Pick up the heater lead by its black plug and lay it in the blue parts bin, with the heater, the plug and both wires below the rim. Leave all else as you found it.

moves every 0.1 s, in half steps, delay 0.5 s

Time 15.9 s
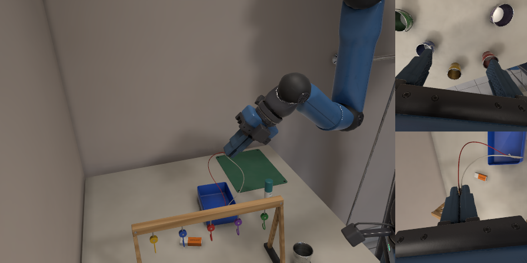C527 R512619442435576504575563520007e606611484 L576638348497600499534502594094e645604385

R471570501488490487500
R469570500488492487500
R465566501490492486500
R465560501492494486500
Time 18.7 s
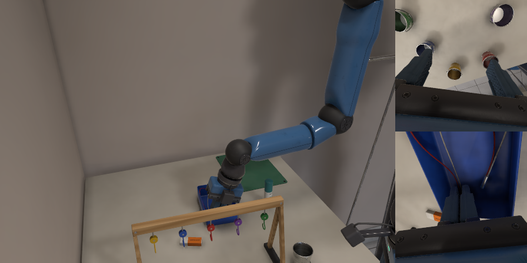C527 R503676449468594495594533513007e597611479 L576638348497600499534502594094e645604385

hold
R501490502
R501470502
R502450501502500499504
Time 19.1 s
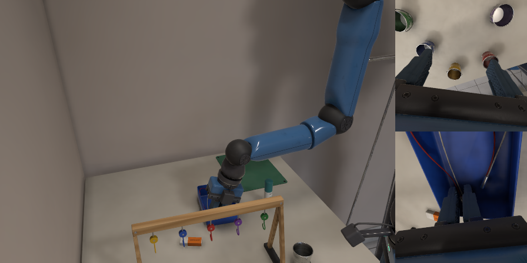C527 R503676449468594495594533513016e597611479 L576638348497600499534502594094e645604385

R502438501506502498500
R505434505512502499524
R508434508520502497500
R511436512526504495529
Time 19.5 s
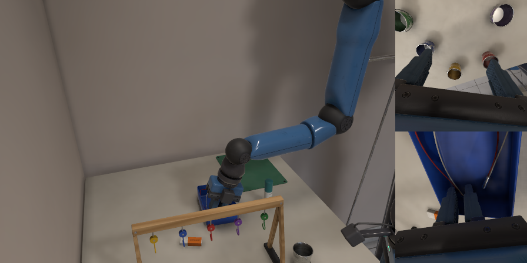C527 R503673449467594495594533513016e597611479 L576638348497600499534502594094e645604385

R511436512530506496500
R512438513532506496525
R512438513532504496500
R511446512528504497512
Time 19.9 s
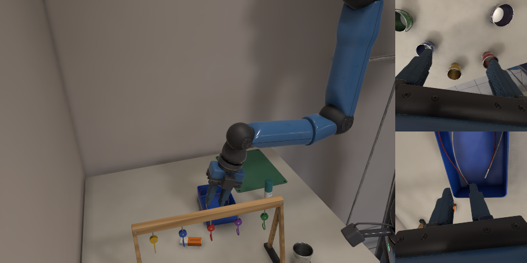C527 R504659451469595504594530515040e596611479 L576638348497600499534502594094e645604385

R508460508520504497500
R505474505512502497500
hold
R500498500502500499500
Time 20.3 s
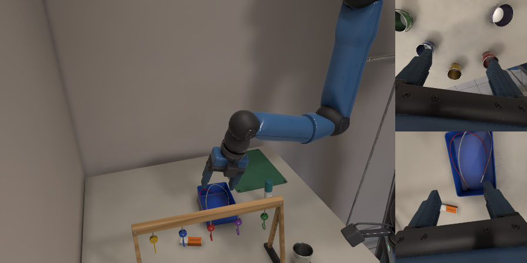C527 R507645453472592527595524518079e592610475 L576638348497600499534502594094e645604385

hold
hold
R495510512494498502460
R488522524488496501460
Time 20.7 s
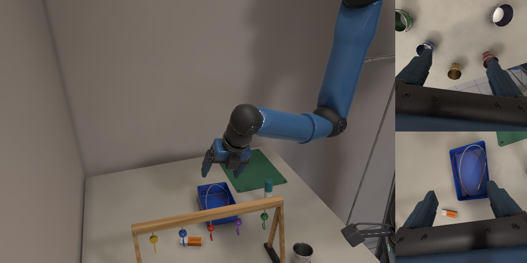C527 R509639454474590536596521518085e589610473 L576638348497600499534502594094e645604385

R484532535482496503460
R483538539478496504460
R482540542476494502460
R480540542476494502469
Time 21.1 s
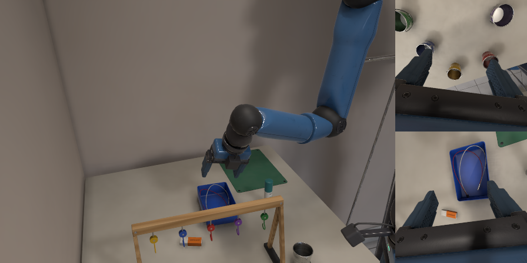C527 R508640455473590535596521519085e590610474 L576638348497600499534502594094e645604385

R480540542476494504500
R482540542478494504500
R483538539480494503500
R486538533482496503500
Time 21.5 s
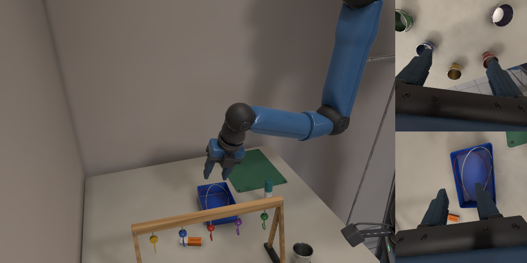C527 R504648464471594519595525518039e594611478 L576638348497600499534502594094e645604385

R490536523486496502500
R493534514492498502500
R498532507
R501532502500500500500
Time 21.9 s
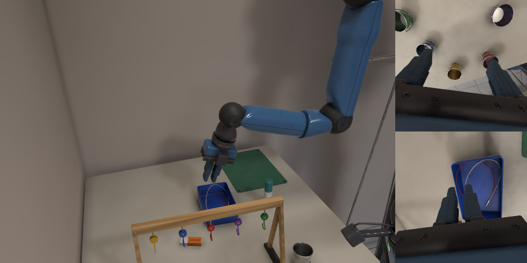C527 R500656472469595504594530518015e597611480 L576638348497600499534502594094e645604385

R502532499
R500530500
R500530500
R500526500
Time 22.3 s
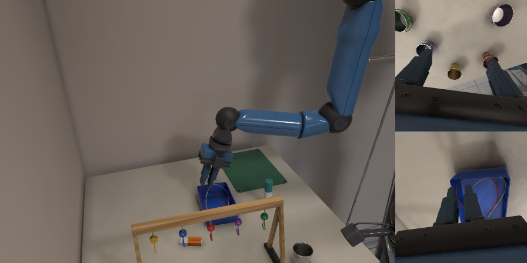C527 R498665476468594494593533517015e597611481 L576638348497600499534502594094e645604385

R502518499
R500508500
R501494502
R501478502
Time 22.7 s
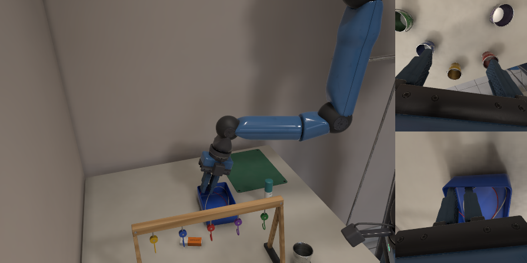C527 R498672476468595494593533517015e597611481 L576638348497600499534502594094e645604385

R502466499
R501458498502500499506
R503454495506502498500
R507452488510504499525
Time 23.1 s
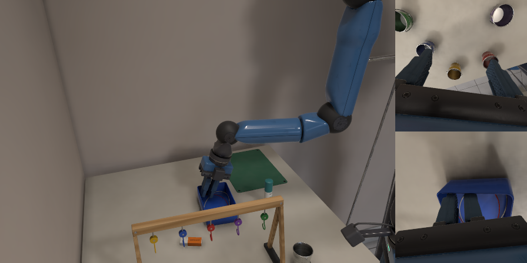C527 R498674476468595494593533517015e597611481 L576638348497600499534502594094e645604385

R513448478516504498500
R517444471524506498525
R520440466530508496500
R521440463530508496526
